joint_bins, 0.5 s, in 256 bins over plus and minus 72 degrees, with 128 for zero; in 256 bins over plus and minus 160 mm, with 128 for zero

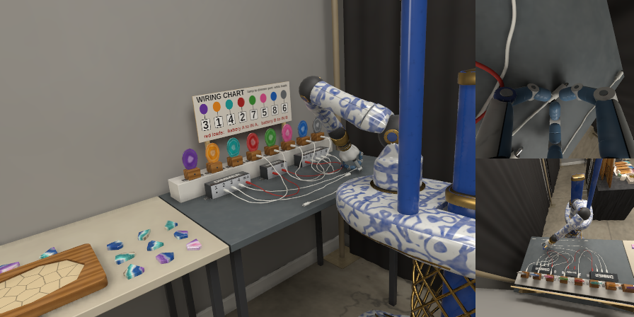R joints -13 61 -51 109 38 16 101, 450 -328 827, -1 -56 -83, -87 -40 28, 15, tips 0 -15 132, 14 8 132, -13 8 133. Torso joints 542. Base. Camera -491 943 1347, 81 -52 -26, -56 -82 -11

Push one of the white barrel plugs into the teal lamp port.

129 129 129 127 129 127 128 0 128 135 128 126 126 127 135 124 128 128 128 128 128
